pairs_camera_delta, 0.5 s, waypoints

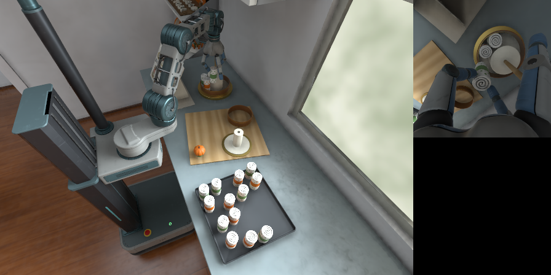R 39 -395 1159, 1 63 78, 95 -26 19, 39, tips 0 -29 157, 118 0 144, 0 29 157, -118 0 143. Base. Camera 1683, -2 -63 -78

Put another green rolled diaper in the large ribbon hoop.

position x=+0 y=+17 z=+25 rotation rx=+0.4 ry=+0.1 rz=-0.1 grip=-15 thumb thumb_x=+0 thumb_y=+1 thumb_z=+0 index index_x=+0 index_y=+0 index_z=+0 middle middle_x=+0 middle_y=-3 middle_z=-1 ring ring_x=-1 ring_y=+0 ring_z=-1 | base forward=+0 left=+0 turn_left=+0.0
